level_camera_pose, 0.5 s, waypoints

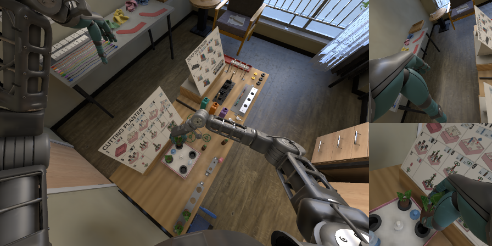R -35 705 194, -2 95 -30, -100 0 8, 26, tips 15 24 124, 24 64 125, 6 66 125, -10 43 56. L -270 293 421, 0 100 0, -1 0 -100, 96, tips 15 12 123, 21 -106 124, 4 -106 125, -13 -107 122. Base. Head -10 66. Camera 894, 0 91 41, 100 0 0
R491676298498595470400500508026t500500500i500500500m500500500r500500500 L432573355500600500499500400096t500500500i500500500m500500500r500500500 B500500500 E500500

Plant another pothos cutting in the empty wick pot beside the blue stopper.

R491690301498595470400500509011t501517496i499492498m500493498 E501500
